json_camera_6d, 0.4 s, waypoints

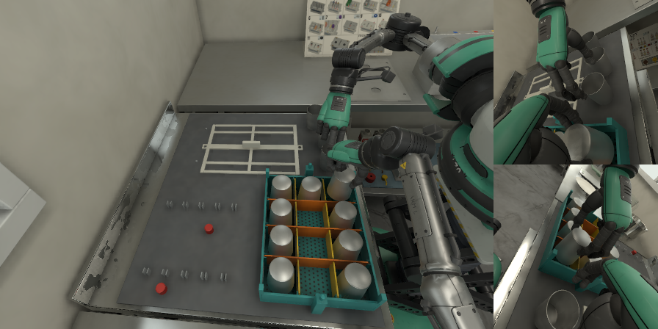R 249 -63 725, 6 67 74, -34 71 -61, 75, tips 15 1 125, 23 92 126, 6 92 125, -10 40 66, -21 39 59. L 242 26 631, 5 67 74, 41 66 -63, 44, tips 15 -16 124, 24 -74 125, 6 -75 125, -10 -43 56, -22 -42 51. Base. Camera 624, -7 -66 -74
{"right": {"position": [0.249, -0.063, 0.725], "rotation": [0.938, 0.216, -0.271, -0.341, 0.713, -0.612], "gripper": 0.075, "thumb": [0.015, 0.001, 0.125], "index": [0.023, 0.092, 0.126], "middle": [0.006, 0.092, 0.125], "ring": [-0.010, 0.040, 0.066], "little": [-0.021, 0.039, 0.059]}, "left": {"position": [0.242, 0.026, 0.631], "rotation": [0.909, -0.337, 0.246, 0.414, 0.660, -0.627], "gripper": 0.044, "thumb": [0.015, -0.016, 0.124], "index": [0.024, -0.074, 0.125], "middle": [0.006, -0.075, 0.125], "ring": [-0.010, -0.043, 0.056], "little": [-0.022, -0.042, 0.051]}, "base": [0.000, 0.000, 0.000]}

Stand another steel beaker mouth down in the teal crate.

{"right": {"position": [0.252, -0.041, 0.751], "rotation": [0.938, 0.217, -0.271, -0.342, 0.713, -0.613], "gripper": 0.075, "thumb": [0.015, 0.002, 0.125], "index": [0.023, 0.091, 0.126], "middle": [0.006, 0.092, 0.125], "ring": [-0.010, 0.040, 0.065], "little": [-0.021, 0.040, 0.058]}, "left": {"position": [0.244, 0.052, 0.661], "rotation": [0.909, -0.333, 0.252, 0.415, 0.663, -0.623], "gripper": 0.029, "thumb": [0.017, -0.037, 0.120], "index": [0.023, -0.063, 0.123], "middle": [0.006, -0.064, 0.122], "ring": [-0.010, -0.044, 0.055], "little": [-0.022, -0.042, 0.051]}, "base": [0.000, 0.000, 0.000]}
